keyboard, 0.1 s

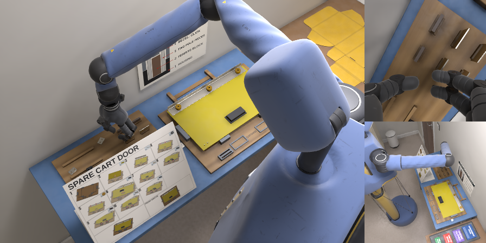R -248 1352 908, 1 100 0, 91 -1 -41, 20, tips 0 -22 159, 15 20 160, -15 21 160. Base. Camera 1402, 0 81 58, 100 -1 0

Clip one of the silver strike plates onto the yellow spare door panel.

> a18 f6 s5 q1
